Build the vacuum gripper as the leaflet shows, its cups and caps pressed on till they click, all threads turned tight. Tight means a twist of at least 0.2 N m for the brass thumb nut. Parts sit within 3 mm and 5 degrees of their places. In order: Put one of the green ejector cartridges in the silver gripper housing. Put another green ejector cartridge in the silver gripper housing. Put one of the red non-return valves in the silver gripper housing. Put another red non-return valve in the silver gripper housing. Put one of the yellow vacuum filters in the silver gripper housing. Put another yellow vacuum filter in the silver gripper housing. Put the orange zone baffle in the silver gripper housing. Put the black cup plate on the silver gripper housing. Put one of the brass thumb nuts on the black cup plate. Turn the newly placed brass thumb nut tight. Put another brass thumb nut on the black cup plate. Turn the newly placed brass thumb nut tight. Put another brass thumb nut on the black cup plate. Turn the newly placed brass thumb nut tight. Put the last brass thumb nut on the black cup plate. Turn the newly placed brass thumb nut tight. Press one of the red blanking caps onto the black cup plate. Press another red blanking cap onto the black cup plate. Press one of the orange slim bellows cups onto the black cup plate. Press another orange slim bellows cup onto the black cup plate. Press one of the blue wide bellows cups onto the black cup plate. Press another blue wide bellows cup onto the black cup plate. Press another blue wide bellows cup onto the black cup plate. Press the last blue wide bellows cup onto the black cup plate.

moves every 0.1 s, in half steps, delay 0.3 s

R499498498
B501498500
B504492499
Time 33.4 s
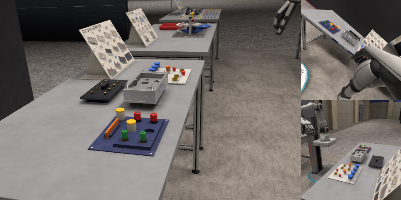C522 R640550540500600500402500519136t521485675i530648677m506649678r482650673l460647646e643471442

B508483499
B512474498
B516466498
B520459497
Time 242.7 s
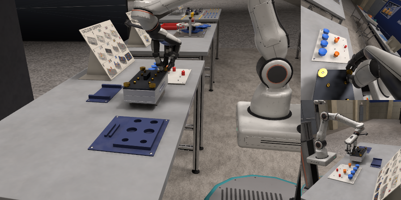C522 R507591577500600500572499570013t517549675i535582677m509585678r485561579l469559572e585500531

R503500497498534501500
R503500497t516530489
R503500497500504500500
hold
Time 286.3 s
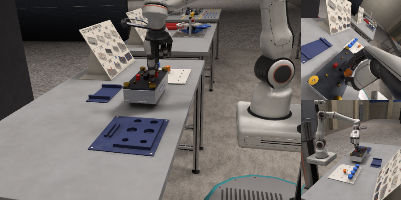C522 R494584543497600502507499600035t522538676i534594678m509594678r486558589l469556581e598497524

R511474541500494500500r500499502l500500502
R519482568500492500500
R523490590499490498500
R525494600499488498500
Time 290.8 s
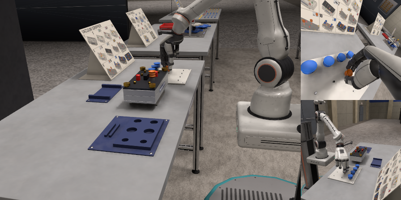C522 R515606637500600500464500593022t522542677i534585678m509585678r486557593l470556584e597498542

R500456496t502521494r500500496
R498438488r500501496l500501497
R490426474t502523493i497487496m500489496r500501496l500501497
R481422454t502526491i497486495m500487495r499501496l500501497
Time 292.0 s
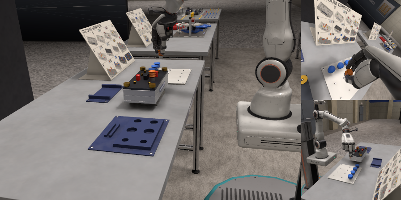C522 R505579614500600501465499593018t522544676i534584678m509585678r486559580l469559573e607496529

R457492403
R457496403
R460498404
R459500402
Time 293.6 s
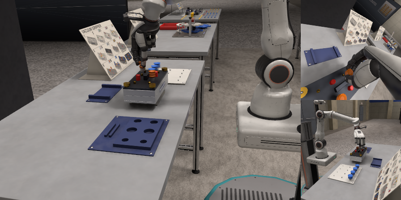C522 R482580561500600500464500593018t522545676i534583678m509585678r485561579l469560572e601496527

R501518502
R501520502
R501520502
R503518501
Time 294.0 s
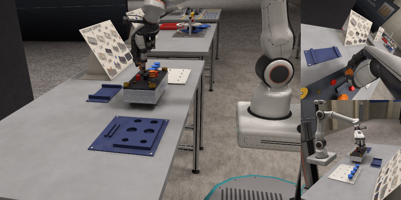C522 R482582561499600502464498593018t522545676i534583678m509585678r485561579l469560572e600496527

R503516501
R502522499
hold
hold
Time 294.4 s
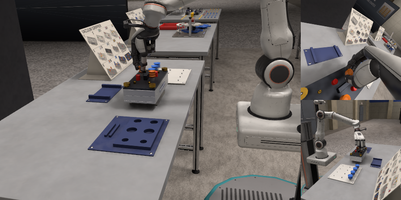C522 R482586561499600502464498593018t522545676i534583678m509585678r485561579l469560572e599497527

R503512501
R503504501
R503496501
R503490501
hold
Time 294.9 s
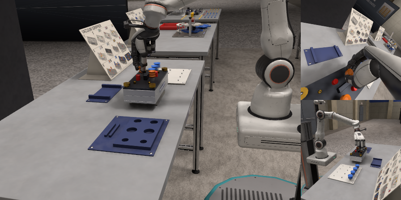C522 R482586561499600502464497593017t521545676i534582678m509585677r485561579l469560572e599497527

hold
Rt502523493i497489496m499489495
Rt501508498i499496499m500496499
Rt500499500i500501500m500501500
Rt500499500i500501500
Rt500499500i500502500m500502500
Rt500499500i500502500m500502500
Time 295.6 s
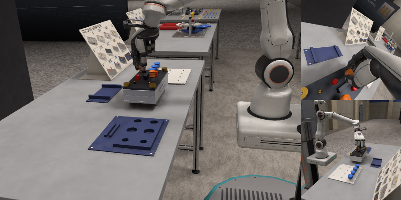C522 R482586561499600502465498593018t522544676i534583678m508585678r485561579l469560572e599497527

R502498499t500495499i500507499m500506499r500499502l500499502
Rt500494499i499509499m500506499
Rt500496500i499507500r500497508l500498506
Rt500500501r500498505l502497508
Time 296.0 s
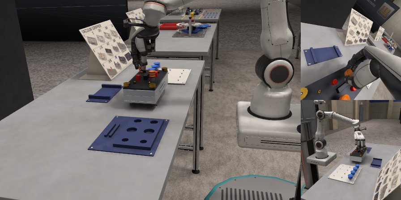C522 R482585561499600502464498593024t522542677i535586678m509588678r485561579l469560572e599497527

R503496501t500502501r501496506l501499505
R503482501r500499507l501500502
R501466504t500498500i500503500m500504500l500500502
R503462514500496500500t500495499i500506500m500506500r500501505
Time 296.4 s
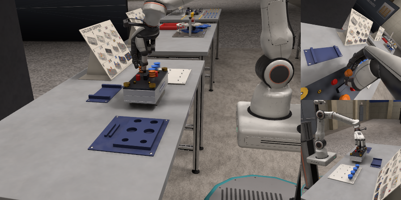C522 R482585561499600502465498593036t521536676i534594678m509594677r486559584l468558576e599497527

R507468531500492500500l500500502
R512478562500486500500t500497500l501500502
R516488588497480499500
R517496603498476501500
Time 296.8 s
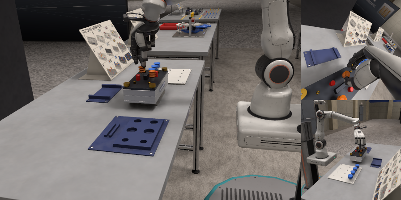C522 R482579562499600502464498593040t521536677i534597678m509597677r486557593l469557582e601496527

R517502607501474502500l500499501
R519512608501474502500
R518522606500476500500
R518538600501476502500
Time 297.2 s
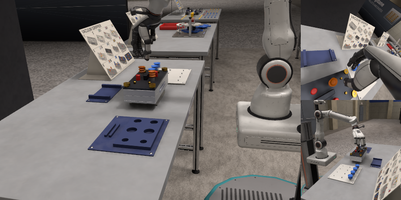C522 R484576579500600501451500587046t521533677i534600678m509600677r486557594l470557583e604496528

R517554590501478502500
R513572570501484502500
R507580548503490501500
R505572526
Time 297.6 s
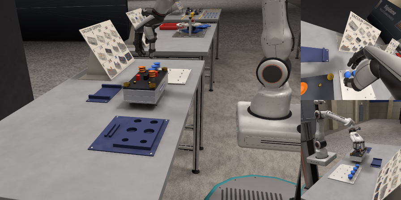C522 R487581601501600499435501576046t521533677i534600678m509600678r486557594l469556584e602496532

R505554509
R503526501
R502508499501500502500
hold
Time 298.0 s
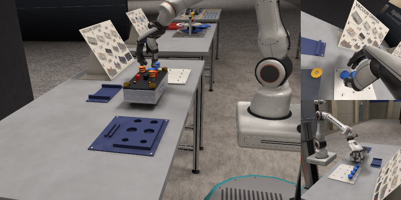C522 R489597613501600499428501569046t521533677i534600678m509600678r486557594l469556584e596498538

hold
hold
hold
R501498497
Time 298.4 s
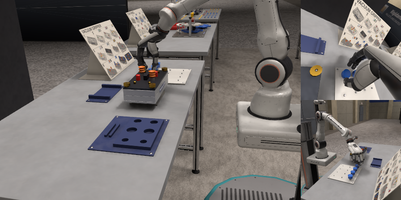C522 R489600613500600500428500570046t521533677i534600678m509600678r486557594l469556584e595498538

hold
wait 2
R502514499
R502528499
R502530499
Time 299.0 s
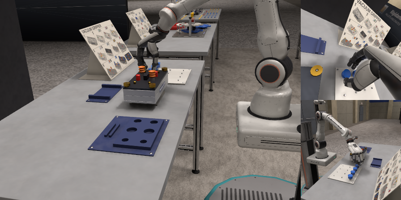C522 R489600613500600500428500570046t521533677i534600678m509600678r486557594l469556584e595498538

R502520499
R502510499
hold
hold
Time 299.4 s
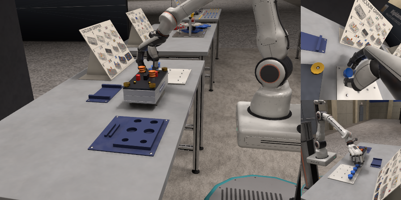C522 R489605613500600500428500570046t521533677i534600678m509600678r486557594l469556584e594499539

R502498499t500503500i500498500m500498500
Rt500505500i500495500m500496500
Rt500505500
Rt500505500i500495500m500496500
Rt500504500i500495500m500496500
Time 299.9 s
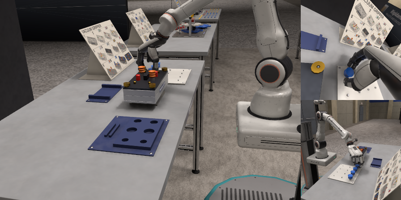C522 R489606613500600500428500570043t521534677i534599678m509599677r486557594l469556584e593499540

Rt500504500i500495500m500496500
Rt500499500i500501500m500496500
Rt500506498i499497499m500498499l501500500
Rt501519495i499492498m500494498r500501496l501500497
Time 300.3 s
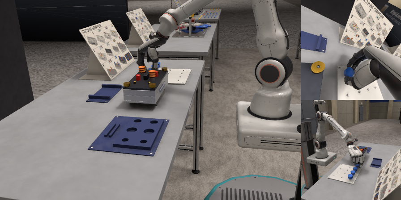C522 R489606613500600500428500570033t521539677i534594678m509594678r486557594l469556584e593499539

Rt502529491i498487496m500490495r500500496l501501496
R502496499t502522494i499489497m500491496r500500496
R502482499m500490496r500500496l501501496
R502464499i498489497r500500496
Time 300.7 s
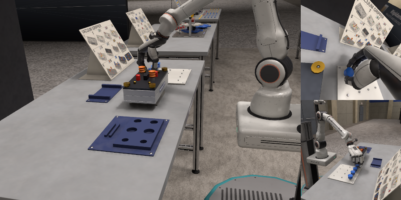C522 R489606613500600500428500570030t521541676i534593678m509593678r486558592l470556583e593499539

R502440493t503521494r500500496l501501497
R501422485t503522494i498488497r499501496l500501497
R500408466t503524493m499489496r499501496l500501497
R502410444t503527492i498486496m499487496r500501496l500501497
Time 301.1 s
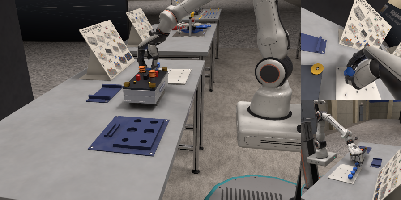C522 R489602612500600500428500570030t521542676i534592678m509593677r486557587l470557578e595498539

R503422422t504530490i498484495m499486495r500501497l500501497
R502438408r500501497
R502456397r499502498
R502470390
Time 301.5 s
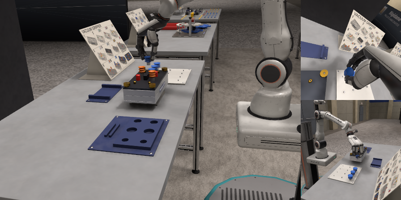C522 R489583603499600500428499570029t521542676i534593678m508593677r486558582l470558574e602496532

R501478389
R500486387r500502499
R501494389
R502498386
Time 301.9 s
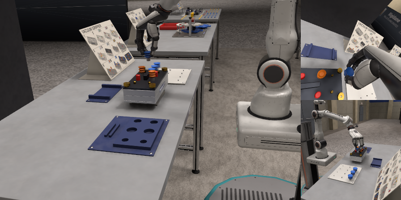C522 R490574581499600501428499570029t522542676i534592678m508593677r486560580l469559573e612496526

R500500387
R500502387
R502502392
R502502403
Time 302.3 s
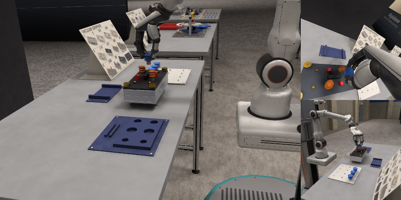C522 R490572557499600501428499570029t522542676i534592678m508593677r486561579l469559572e620496525

R501510427
R500520453
R500532477
R500538489
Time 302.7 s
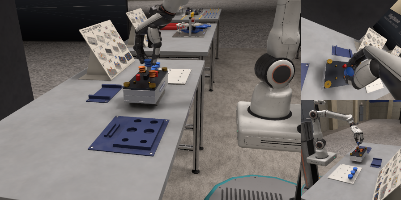C522 R491573535499600501428499570029t522542676i534592678m508593677r486561579l469559572e621496527

R501526497
hold
R503498501
hold
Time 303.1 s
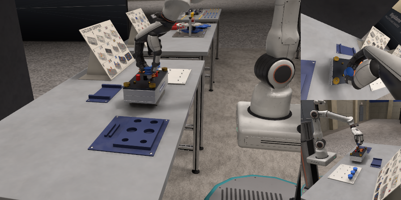C522 R491579530500600500428500570029t522542676i534592678m508593677r486561579l469559572e618496527

hold
hold
R501500502
R501500504
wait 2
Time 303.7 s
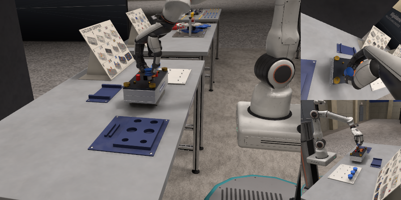C522 R491580530500600500428500569029t522542676i534592678m508593677r486561579l469559572e619496527

hold
R500498500503500501500
hold
R502502499503500501500
R501506497503500503500
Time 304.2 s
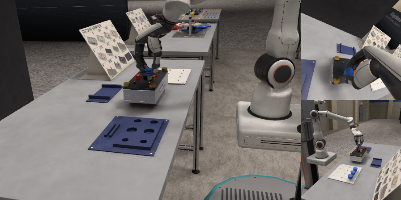C522 R491580530500600500428500569029t522542676i534592678m508593677r486561579l469559572e619496527

R501512497
R502516499
R501520502t503529491i497484495
R501520502
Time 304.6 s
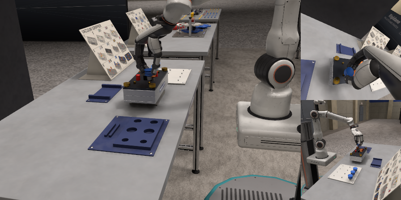C522 R491581530499600502428498569029t522542676i534592678m508593677r486561579l469559572e619496527

R503518501
R501516502
R501520502
R503526501
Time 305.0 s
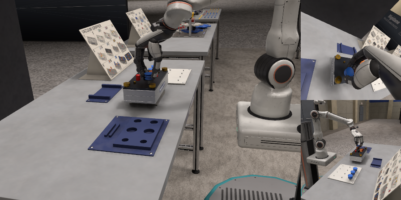C522 R491585530499600502428497569029t521542676i534592678m508593677r486561579l469559572e618496527

hold
hold
R501516502
R501508502
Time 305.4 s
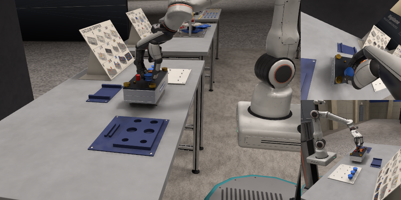C522 R491586530498600502428497569029t521542676i533592678m508592677r486561579l469559572e618496527

R501500502
R503492501
hold
hold
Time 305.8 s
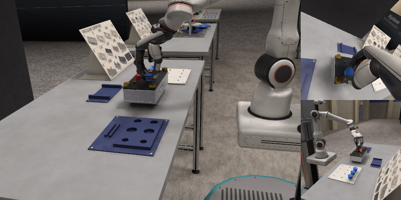C522 R491586530498600502428497570029t521542676i533592678m508592677r486561579l469559572e618496527

Rt502522493i498488497m500490496
Rt501508498i499496499m500496499
Rt500499500i500501500m500501500
R501494502t500499500i500501500m500501500
Rt500498500i500501500m500502500
Rt500498500i500502500m500502500
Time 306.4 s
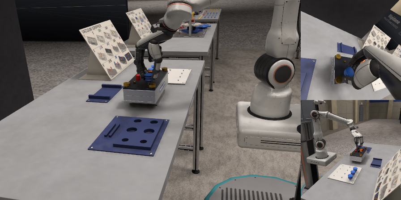C522 R491585530499600502428498570030t521542676i534593678m508593678r486561579l469559572e618496527

Rt500498500i500503500m500503500
Rm500502500
Rt500498500i500500499m500500499r500499501l500499501
Ri500499500m500499500r500496504l500499502
R503496501m501500500r500497509l501497508
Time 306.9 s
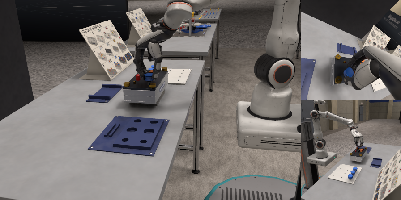C522 R491585530498600502428497569038t521538676i534597678m508597678r486561579l469559572e618496527

R503482501t500499500r500500507l501497506
R501468502t500497500i500503500m501503500r500499505l502497505
R500464513t500496500m500503500r500500503l501499504
R502470527i500503500r500500503l501500503
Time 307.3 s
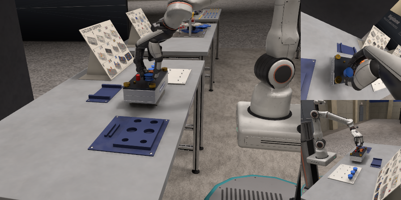C522 R491584530498600502428497569039t521537676i534596678m509597678r486558586l469556578e618496527

R503478554r500500503l500500502
R505486581500502500500r500500503l500500502
R507492598500504500500
R507496604500504500500r500499502l500501502
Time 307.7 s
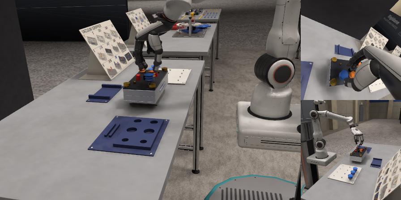C522 R491577534498600502428497569045t521533676i534599678m509600678r486558590l470555582e620496527

R507500604500504500500
R505502605
R506504607503504501500
R506504607503504501500
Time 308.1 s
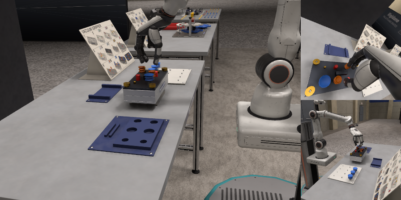C522 R492576555499600501429499571046t521533676i534600678m509600678r486557593l470555584e621496525

R508506606502504499500
R508510606502504499500
R506514607503504501500
R504516603503504501500
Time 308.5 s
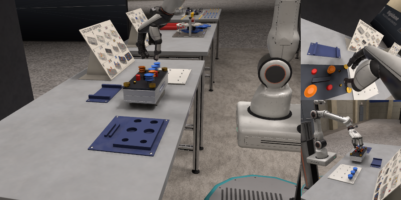C522 R492577575499600500431499572046t521533676i534600678m509600678r486557594l470555585e617496525

R506520602503504501500
R506526602503504501500
R506534600503504501500
R505544592
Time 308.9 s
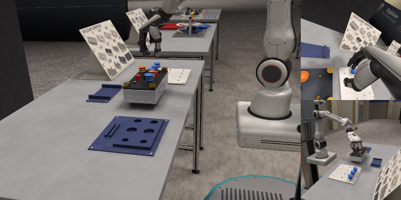C522 R493579597500600500432500574046t521533676i534600678m509600678r486557594l470555585e608496528

R505558577502502499500
R505568560
R503562535503502501500
R501546515
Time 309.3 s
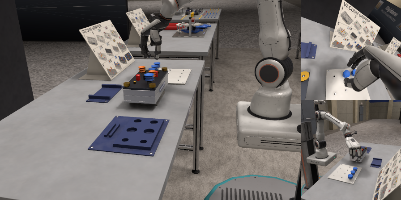C522 R493588621500600500434500575046t521533676i534600678m509600678r486557594l470556585e599497537

R500524500
hold
R501498497
hold
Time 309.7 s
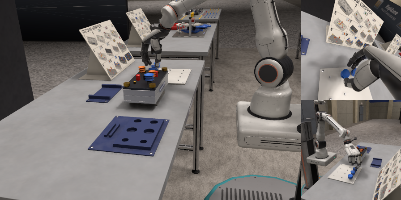C522 R494599628500600499435501576046t521533676i534600678m509600678r486557594l470556585e593500543

hold
hold
hold
R501498497
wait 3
